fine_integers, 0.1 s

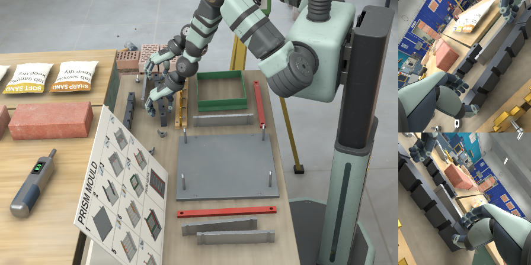R 614 9 47, 22 16 -96, 73 62 27, 29, tips 12 19 104, 18 60 105, 3 60 105, -10 61 102. L 506 181 45, 1 -1 -100, -91 -40 0, 39, tips 12 -13 104, 18 -65 105, 3 -65 105, -10 -66 102. Base. Camera -218 1390 1065, 34 -70 -63, -91 -40 -5
61419,942,4750,12607,27133,3626,2871,1221,1876,10421,1764,5969,10500,338,6045,10508,-1041,6088,10226,50593,18094,4535,26281,-17116,168,3916,1201,-1349,10449,1760,-6535,10530,344,-6516,10527,-1042,-6609,10219,0,0,0

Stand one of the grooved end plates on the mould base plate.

61410,904,3552,12602,27131,3631,2878,1284,1896,10420,1762,5975,10498,340,6049,10512,-1044,6080,10228,50639,18075,2916,26293,-17116,187,3917,1178,-1283,10453,1757,-6554,10531,347,-6535,10532,-1043,-6574,10216,-9,-11,-1
